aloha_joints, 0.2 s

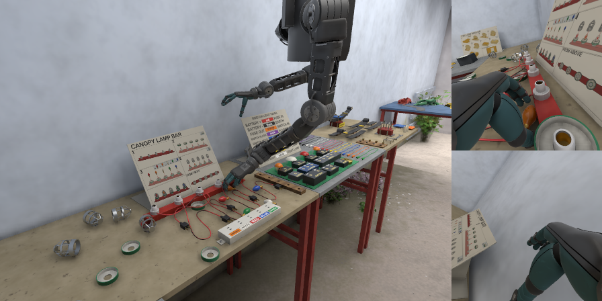R joints -59 23 7 134 1 -3 17, 319 -274 326, 56 10 -82, 81 15 57, 96, tips 15 -12 123, 21 106 124, 4 106 125, -13 107 122. L joints -5 -1 -48 57 -70 -62 142, 354 55 22, 42 -9 -90, -64 -73 -22, 56, tips 16 -12 124, 23 -82 125, 6 -85 125, -10 -40 65. Torso joints 671. Base. Camera 407 1187 588, -3 -95 -32, -100 4 -2
[-0.089, -0.021, -0.843, 0.989, -1.219, -1.075, 2.483, 0.59, 0.016, -0.012, 0.124, 0.023, -0.082, 0.125, 0.006, -0.085, 0.125, -0.010, -0.040, 0.065, -1.031, 0.393, 0.129, 2.345, 0.024, -0.056, 0.297, 1.00, 0.015, -0.012, 0.123, 0.021, 0.106, 0.124, 0.004, 0.106, 0.125, -0.013, 0.107, 0.122, 0.671, 0.000, 0.000, 0.000]

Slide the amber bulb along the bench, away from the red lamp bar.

[-0.088, -0.021, -0.843, 0.986, -1.221, -1.076, 2.485, 0.73, 0.015, -0.002, 0.124, 0.023, -0.090, 0.125, 0.006, -0.087, 0.125, -0.010, -0.040, 0.067, -1.031, 0.393, 0.129, 2.345, 0.024, -0.056, 0.297, 1.00, 0.015, -0.012, 0.123, 0.021, 0.106, 0.124, 0.004, 0.106, 0.125, -0.013, 0.107, 0.122, 0.671, 0.000, 0.000, 0.000]
